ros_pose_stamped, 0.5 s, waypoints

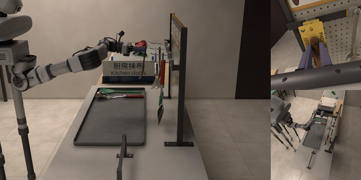R 820 297 326, 99 -1 -12, -1 -100 0, 18. Base. Camera 841 -1394 686, -4 94 -34, 100 4 -1
pose: {position: {x: 0.8196, y: 0.2972, z: 0.3263}, orientation: {x: 0.748, y: -0.004, z: 0.663, w: 0.006}}
gripper: {position: 0.0182}
base: {forward: 0.0000, left: 0.0000, turn_left: 0.000}

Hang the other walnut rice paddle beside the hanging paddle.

pose: {position: {x: 0.8434, y: 0.3003, z: 0.3235}, orientation: {x: 0.741, y: -0.005, z: 0.672, w: 0.005}}
gripper: {position: 0.0003}
